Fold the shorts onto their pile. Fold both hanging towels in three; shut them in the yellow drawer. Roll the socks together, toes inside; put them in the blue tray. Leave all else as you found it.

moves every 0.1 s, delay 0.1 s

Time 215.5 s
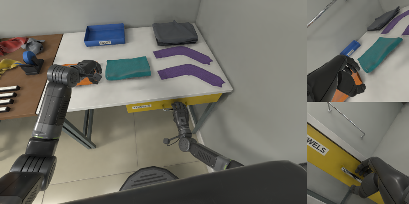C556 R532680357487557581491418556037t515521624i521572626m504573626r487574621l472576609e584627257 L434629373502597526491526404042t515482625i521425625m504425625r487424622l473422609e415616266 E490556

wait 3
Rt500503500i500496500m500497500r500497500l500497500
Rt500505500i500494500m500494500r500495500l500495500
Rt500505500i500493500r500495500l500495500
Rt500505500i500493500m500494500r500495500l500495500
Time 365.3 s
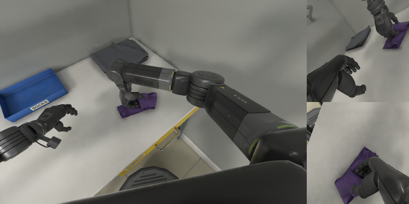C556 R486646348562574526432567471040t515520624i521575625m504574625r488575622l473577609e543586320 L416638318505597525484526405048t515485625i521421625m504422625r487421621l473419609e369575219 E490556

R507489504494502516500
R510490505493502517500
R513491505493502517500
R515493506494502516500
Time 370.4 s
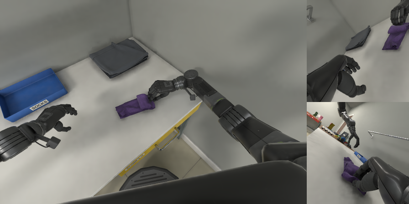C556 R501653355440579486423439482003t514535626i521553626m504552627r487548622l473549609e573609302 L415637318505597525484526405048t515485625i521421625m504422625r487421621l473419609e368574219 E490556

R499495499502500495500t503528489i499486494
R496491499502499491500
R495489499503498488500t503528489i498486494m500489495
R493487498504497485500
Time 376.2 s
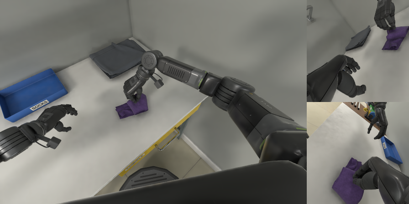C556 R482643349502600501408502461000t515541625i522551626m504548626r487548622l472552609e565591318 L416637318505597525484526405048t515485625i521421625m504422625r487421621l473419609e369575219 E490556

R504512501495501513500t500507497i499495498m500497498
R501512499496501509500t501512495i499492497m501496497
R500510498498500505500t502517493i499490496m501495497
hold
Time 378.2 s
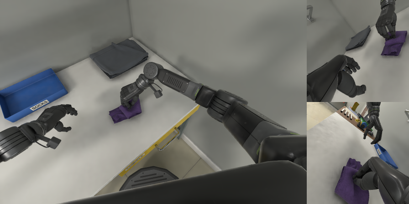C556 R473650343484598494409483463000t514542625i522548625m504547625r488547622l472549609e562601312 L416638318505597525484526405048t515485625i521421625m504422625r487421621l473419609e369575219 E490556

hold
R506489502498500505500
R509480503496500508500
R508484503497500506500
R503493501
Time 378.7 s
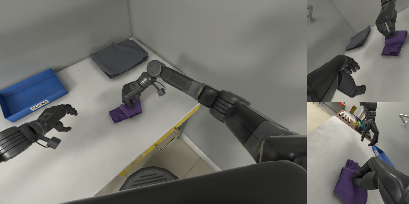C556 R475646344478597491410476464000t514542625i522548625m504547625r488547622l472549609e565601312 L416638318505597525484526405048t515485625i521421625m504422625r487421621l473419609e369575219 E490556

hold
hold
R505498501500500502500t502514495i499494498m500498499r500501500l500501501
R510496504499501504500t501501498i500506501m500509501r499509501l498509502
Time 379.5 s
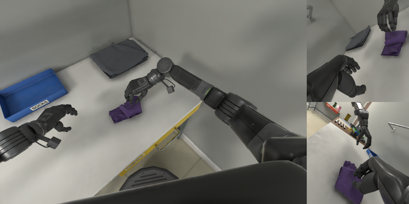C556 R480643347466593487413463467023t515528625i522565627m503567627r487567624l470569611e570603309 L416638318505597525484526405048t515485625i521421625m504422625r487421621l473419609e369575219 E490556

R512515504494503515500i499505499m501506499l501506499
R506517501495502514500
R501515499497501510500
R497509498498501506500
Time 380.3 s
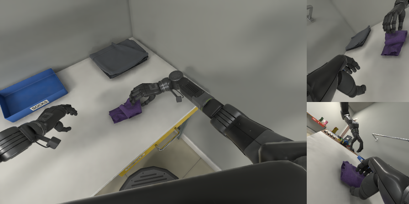C556 R484651348441579481425438476047t515516624i521578625m504578625r488578622l473580609e567610303 L416638318505597525484526405048t515485625i521421625m504422625r487421621l473419609e369575219 E490556

R499500499t500504500i500497500m500497500r500497500l500497500
R498501499t500506500i500495500m500495500r500495500l500495500
R498502499i500495500m500495500r500495500l500495500
R498501499t500504500i500495500m500495500r500495500l500495500
R498501499t500504500i500495500m500495500r500495500l500495500
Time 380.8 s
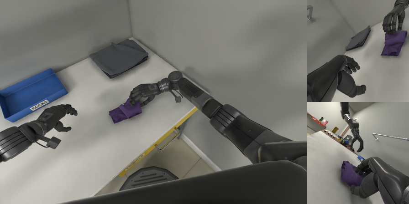C556 R483652348441579481425438476038t515521624i521573625m504573625r488574622l473576609e566610303 L416638318505597525484526405048t515485625i521421625m504422625r487421621l473419609e369575219 E490556

R499501498i500495500m500495500r500495500l500495500
R499501498t500504500i500495500m500495500r500495500l500495500
R498501499t500504500i500495500m500495500r500495500l500495500
R498501499t500504500i500495500m500495500r500495500l500495500
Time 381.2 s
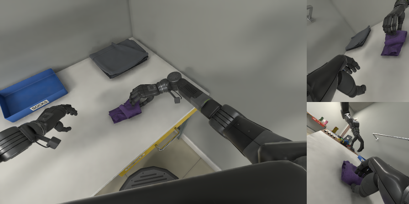C556 R482652347441579481425438476028t515525624i521568625m504567626r488568622l473570609e565610303 L416638318505597525484526405048t515485625i521421625m504422625r487421621l473419609e369575219 E490556

R498501499t500504500i500495500m500494500r500495500l500495500
R498501498t500505500i500494500m500494500r500495500l500495500
R498501498t500505500i500494500m500494500r500495500l500495500
Rt500505500i500494500m500494500r500495500l500495500
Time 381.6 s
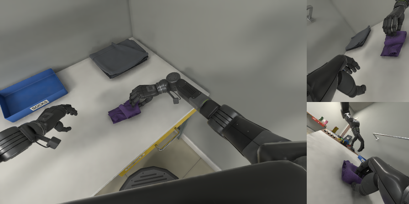C556 R480653347441579481425438476018t515529625i521562626m504561626r488562622l473563609e564610303 L416638318505597525484526405048t515485625i521421625m504422625r487421621l473419609e369575219 E490556

Rt500506499i500493499m500494499r500495500l500495500
Rt500507499i500492499m500493499r500495500l500495500
Rt500505499i499492499m500493499r500495500l500495500
Rt500502499m500493499r500494500l500495500
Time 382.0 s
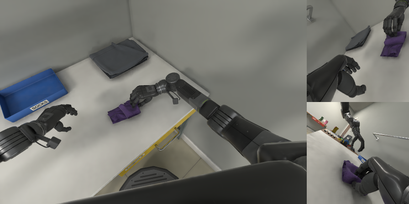C556 R480653347441579481425438476011t515531625i522558626m504556626r487555622l473557609e564611303 L416638318505597525484526405048t515485625i521421625m504422625r487421621l473419609e369575219 E490556

Ri499497498m500492498r500494500l500495500
Rt500507499i500494498m500497498r500495500l500495500
Rt501513497i500492497m500497497
Rt501516496i500490497m501496497
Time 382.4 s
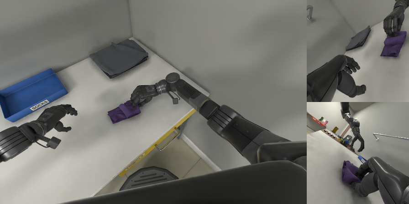C556 R480653347441579481425438476010t515529625i521556626m504552627r487549622l472551609e564611303 L416638318505597525484526405048t515485625i521421625m504422625r487421621l473419609e369575219 E490556

Ri499491497
hold
hold
R500499500501499498500t501516495i499490496
R499497499502499496500t502523492i499486495m500493497
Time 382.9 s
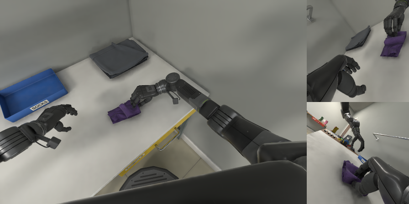C556 R480653347441579481425438476008t515531625i521555626m504553626r487549623l473549609e564611303 L416637318505597525484526405048t515485625i521421625m504422625r487421621l473419609e369575219 E490556

R498493498503499492500t502525491i499485494
R497491498504498488500
R495488498505498485500m501492496e508487513
R493487497506498484500t502525491i497485494e506484515
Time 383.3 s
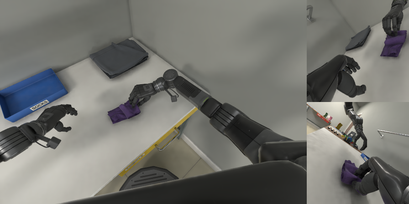C556 R479651346451586483419448472006t515532625i523554626m504553626r487549623l473549609e566609305 L416638318505597525484526405048t515485625i521421625m504422625r487421621l473419609e369575219 E490556

R493487496507497483500
R493487496507496483500
R492487496507496483500
R492488495507497484500
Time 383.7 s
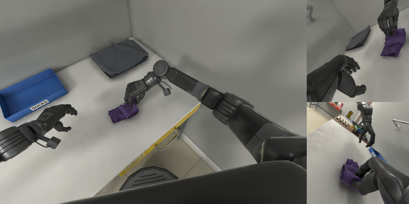C556 R477646345475596490411473464006t515533625i520554626m504552626r487548622l473549609e567601311 L416637318505597525484526405048t515485625i521421625m504422625r487421621l473419609e369574219 E490556

R492488494508496484500
R492489494508496484500r500499499
R491490494508496483500
R491492494507496483500
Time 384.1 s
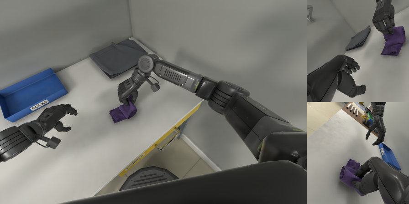C556 R474642343499600501409500458006t515532625i520554626m504552626r487548622l473549609e561593317 L416637318505597525484526405048t515485625i521421625m504422625r487421621l473419609e369575219 E490556

R490495493508496484500
R490498492509496484500
R489499492509496484500
R488500491509496484500
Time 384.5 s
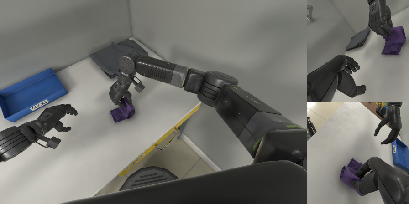C556 R471640341523596513415527454006t516532625i520554626m504552626r487548622l473549609e550587321 L416637318505597525484526405048t515485625i521421625m504422625r487421621l473419609e369575219 E490556

R487502490509495484500e464483500
R487503488510495485500e461482499
R485505487510495485500
R482508485510495485500
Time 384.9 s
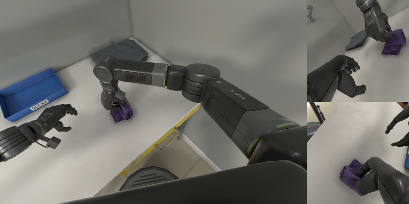C556 R466641338544585528428552454005t516533625i520554626m504552626r487548622l473549609e535580321 L416637318505597525484526405048t515485625i521421625m504422625r487421621l473419609e369575219 E490556

R480513483509495487500
R480518483508495490500
R485516486506496493500
R491510491504497496500
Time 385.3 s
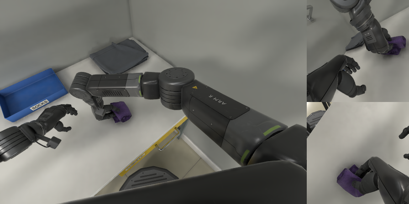C556 R458646332557571542443571458005t516533625i520554626m504552626r487547622l473549609e517579313 L416637318505597525484526405048t515485625i521421625m504422625r487421621l473419609e369575219 E490556

R497504495
hold
R501500500500500500500
hold
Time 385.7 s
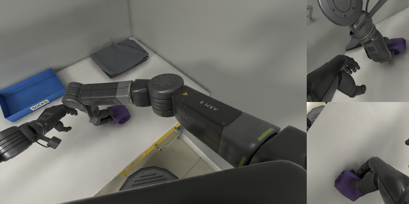C556 R455649329558567546447574459005t516533625i520554626m504552626r487547622l473549609e513580310 L416637318505597525484526405048t515485625i521421625m504422625r487421621l473419609e369575219 E490556

hold
R499496498498500502500
R498493497496500505500t501517494i501492497m500498498r500505501l499505501
R497493497496500505500t499504498i501504499m500509500r499515501l497513501
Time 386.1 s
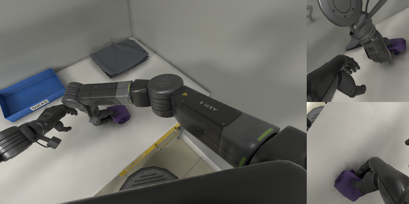C556 R455649329558568545446573458005t516533625i520554626m504552626r487547622l473549609e512580310 L416637318505597525484526405048t515485625i521421625m504422625r487421621l473419609e369575219 E490556

R497493496496500505500t499494500i501516501m500513500r500517500l499516500
R496494495496500505500t499492500i500513499m500514500r501512499l501515499
R496494496497500504500t499491500i500510498r501508499
R497497497498500502500t500496500i500502499m500504500l501505499
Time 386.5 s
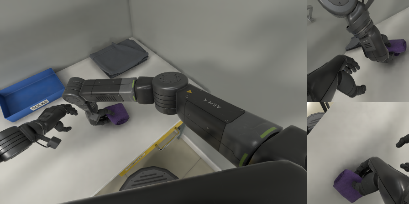C556 R453646328552575541441566454022t515529624i521567626m504564626r487564622l471565610e515580312 L416637318505597525484526405048t515485625i521421625m504422625r487421621l473419609e369575219 E490556

Rt500499500
R501499499i500498500l500501500
Rt500501500i500499500
R502498500500500501500t500498500i500502500m500503500r500503500l500503500 Lt500503500i500498500m500497500r500497500l500497500
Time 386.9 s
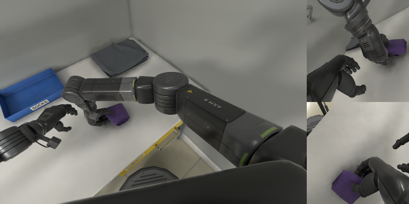C556 R452646327551577539440564452029t515525624i521569625m504568626r488568621l472570609e515580312 L416637318505597525484526405048t515485625i521421625m504422625r487421621l473419609e369575219 E490556

R501497500499500502500t500492500i500508500m500508500r500509500l500509500 Lt500508500i500492500m500491500r500492500l500492500
R502494500498501503500t500488500i500512500m500511500r500512500l501510500 L501498500500501500500t500513500i500487500m500486500r500487500l500490499
R504489501496502506500i500509500m500509500l500508500 L502498500500502500500t500517500i500484500m500484500r500484500l500489497
R506485502494503508500l500505500 L503499501499502501500t500518499i500484500m500483500r500486500l500488495
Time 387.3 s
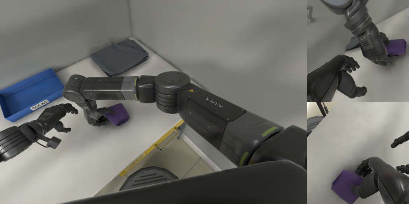C556 R452645327549578538438562452042t515519624i521576625m504576626r488576621l473578609e517580313 L416637318505597525483526405063t515492625i521414626m504413625r487413621l472411609e369574219 E490556

R509483503492503511500 L504499501499503501500t500515498m500486500r500488500l500488494
R511483504491504512500 L505498502499503500500t500508498i500492498
R514485505492506512500 L507498502498505501500t500503499r500494500
R516488506493507512500e534504510 L509498502498508501500l499497498
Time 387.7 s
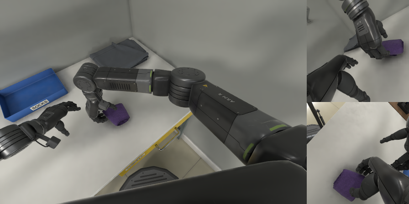C556 R455639328538589527428546449052t515513624i521580625m504581626r488580621l473583609e528581318 L417637318505597524479524405096t515511623i521398625m504395625r487397622l473399604e369574220 E490556

R521490509494509512500 L512498503498510501500i500497499
R526491512494510511500 L516498505497511501500
R532493514494510511500 L520498506496511502500
R534493516495510511500 L523498506497511502500
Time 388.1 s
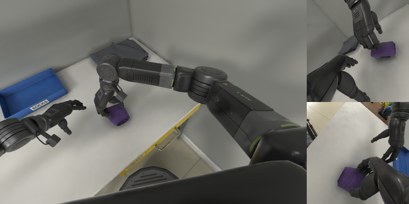C556 R462635331524596515415528456052t515513624i521580625m504581626r488581621l473583609e546584321 L422637320507598519466520408096t515512623i521395625m504394625r487393621l473399604e369575225 E490556

R536495517495510511500 L525498506497512501500
R537495516495510511500 L525498506497512501500
R537497516495510511500 L524499507497512501500
R535498515495510510500 L524499507497511502500
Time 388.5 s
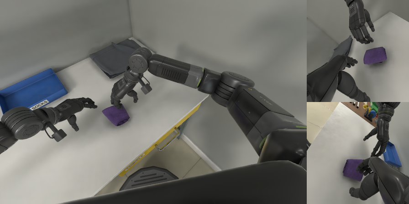C556 R476633337509599505406510468052t515513624i521580625m504581626r488581621l473583609e566588319 L432637322507599513450515414096t515512623i521394624m504394625r487393621l473399604e371581233 E490556

R533499513497510508500 L523499507497510502500
R532499511499511506500 L521500507497510502500
R531499510500511506500 L521500507498509502500
R532500511500511506500e533499485 L522501507498509502500
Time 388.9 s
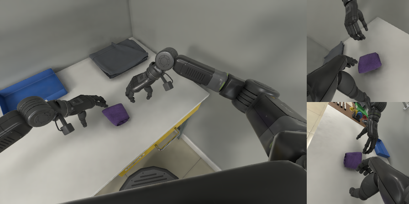C556 R490632343496600500402496483052t515513624i521580625m504581626r488581621l473583609e582591313 L441637325506600508437510423096t515512623i521394624m504394625r487393621l473399604e374586242 E490556

R532500510499511505500 L521503507498509502500
R533500510499511505500 L521504508498509503500
R532501509500511506500 L521504509498509503500
R532502509500511506500 L521504509498509502500
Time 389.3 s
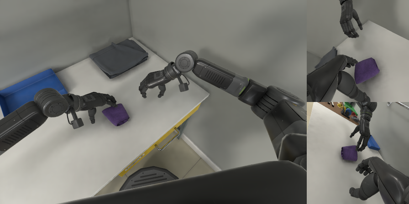C556 R503632348488599501401488499052t515513624i521580625m504581626r488581621l473583609e595591307 L449639328503600504427505432096t515512623i521394624m504394625r487393621l473399604e379591252 E490556

R529502508500510505500 L519505508498508502500
R525501506500508504500 L516505506499507502500
R517500504500506502500 L511502504499505501500
R510500502500504501500 L507501502499503500500
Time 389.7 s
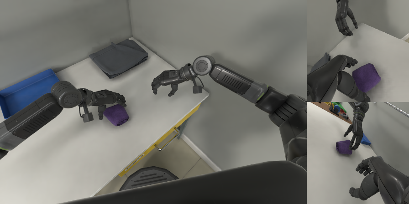C556 R515633352481598503403480514052t515513624i521580625m504581626r488581621l473583609e605591299 L457641332500600501419500441096t515512623i521394624m504394625r487393621l473398604e385594261 E490556

R504500501
hold
hold
hold
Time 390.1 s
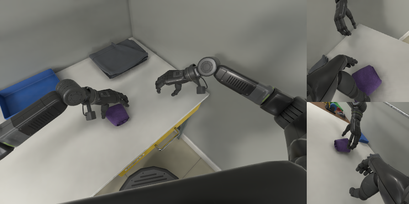C556 R517634353480598503404479517052t515513624i521580625m504581626r488581621l473583609e607591297 L459642333500600499417500444096t515512623i521394624m504394625r487393621l473398604e387595263 E490556

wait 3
R499499498500500501500
L499499499
hold
hold
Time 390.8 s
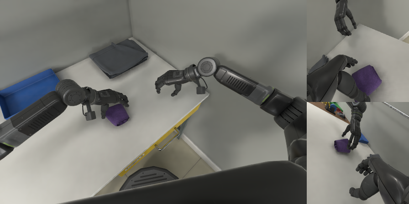C556 R517634352479598503404479517052t515513624i521580625m504581626r488581621l473583609e607591297 L459642333500600500417500444096t515512623i521394624m504394625r487393621l472398603e387595263 E490556

hold
L501507502
L502515504
L501519503
